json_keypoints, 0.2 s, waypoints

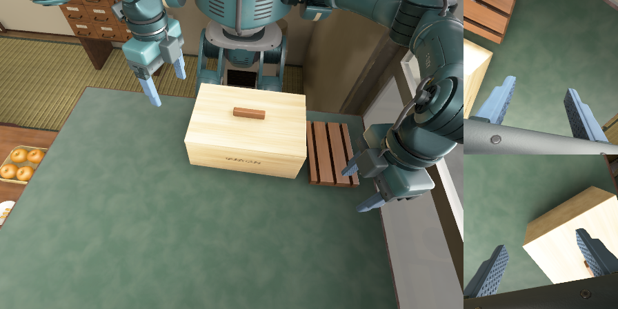R 443 -121 959, 3 7 -100, -94 35 -1, 84. L 616 270 926, 3 -9 -100, 97 26 1, 61. Base. Camera 828 56 1342, -52 -5 -85, -12 99 2
{"right": {"points": [438.4, -129.2, 1078.5, 491.2, -139.3, 959.3, 393.8, -103.4, 958.3]}, "left": {"points": [612.1, 281.4, 1045.4, 655.0, 280.7, 926.2, 576.7, 259.5, 925.7]}, "base": [0.0, 0.0, 0.000]}

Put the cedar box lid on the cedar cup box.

{"right": {"points": [443.0, -165.2, 1086.3, 496.5, -177.9, 967.2, 399.2, -135.2, 966.3]}, "left": {"points": [612.2, 281.1, 1045.2, 655.1, 280.5, 926.0, 576.9, 259.3, 925.5]}, "base": [0.2, 0.1, 0.000]}
